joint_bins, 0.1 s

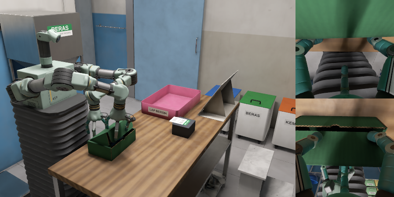R joints 113 4 -126 77 -71 83 -31, 510 -8 976, -18 3 -98, -49 -87 6, 102, tips 0 -59 147, 52 29 147, -51 29 147. L joints 90 19 -100 130 -131 94 25, 346 16 902, 7 -10 -99, 50 -86 12, 100, tips 0 59 147, 50 -29 147, -50 -29 147. Torso joints 362. Base. Camera 1236 -998 1664, -44 81 -38, 88 48 1

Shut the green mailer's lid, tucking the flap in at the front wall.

127 128 127 133 124 120 136 180 128 128 128 128 128 128 128 128 128 128 128 128 128 128 128 128 181 128 128 128 128 128 128 128 128 128 128 128 128 128
